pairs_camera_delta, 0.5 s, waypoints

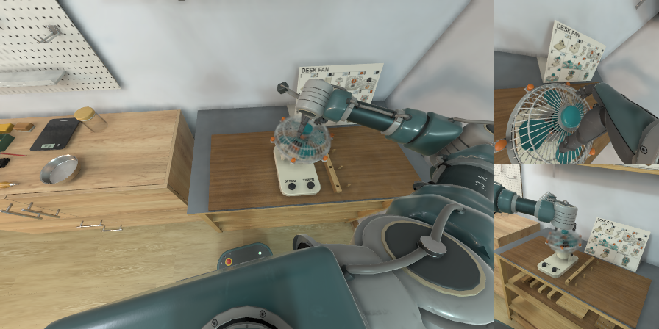R 227 -147 619, 3 48 88, 66 -67 34, 96, tips 15 -12 123, 24 106 124, 6 106 125, -10 40 66, -22 39 60. Base. Head -14 60. Camera 725, 0 -49 -87

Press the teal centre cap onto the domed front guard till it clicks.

position x=+2 y=-21 z=-62 thumb thumb_x=+0 thumb_y=+0 thumb_z=+0 index index_x=+0 index_y=+0 index_z=+1 middle middle_x=+0 middle_y=+0 middle_z=+0 ring ring_x=+0 ring_y=+0 ring_z=+0 little little_x=+0 little_y=+0 little_z=+0 | base forward=+0 left=+0 turn_left=+0.0
